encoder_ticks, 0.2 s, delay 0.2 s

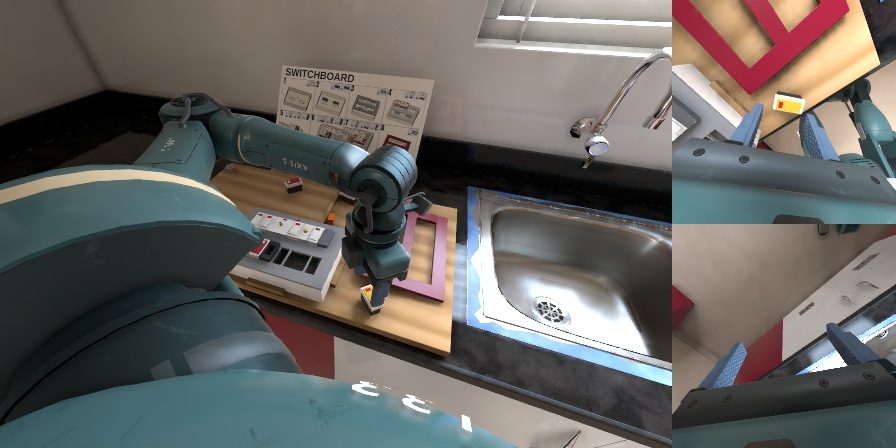R joints 116 2 84 76 66 100 99, 390 -546 300, 0 0 -100, 0 100 0, 110. L joints 80 64 -84 138 -95 92 52, 304 217 83, 0 0 -100, -37 -93 0, 55. Torso joints 386. Base. Head 47 43. Camera 86 60 468, 49 54 -69, 74 -68 0
3366,2067,3008,2915,2796,3187,3169,110,2955,2778,1096,3622,965,3090,2639,55,386,0,0,2048,2588,2541

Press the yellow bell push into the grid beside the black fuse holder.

3367,2067,3008,2913,2795,3189,3170,110,2949,2756,1088,3614,951,3084,2673,55,385,0,0,2048,2586,2541
